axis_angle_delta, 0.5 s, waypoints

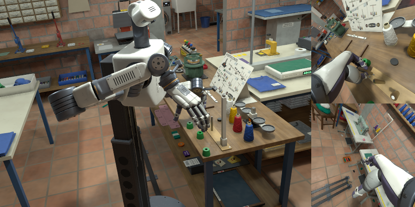R 358 -420 476, 0 -1 -100, 96 -29 0, 96, tips 15 -12 123, 21 106 124, 4 106 125, -13 107 122, -28 104 102. L 256 407 102, 0 0 -100, 2 -100 0, 5, tips 15 -35 124, 24 -54 125, 6 -55 125, -10 -42 56, -22 -41 51. Base. Camera 549 -1262 976, -31 84 -44, 95 30 -10

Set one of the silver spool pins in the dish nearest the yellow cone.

right position: 0.1 0.1 -0.1; thumb: 0.0 0.0 0.0
left position: 8.9 1.7 6.0; rotation: 0.11 0.00 -0.99 0.2; gripper: 0.0; thumb: 0.2 -1.0 -0.3; index: -0.2 0.6 -0.2; middle: -0.1 0.4 -0.2; ring: -0.1 -0.2 -0.1; little: 0.0 0.0 0.0
base: 0.0 0.0 0.0
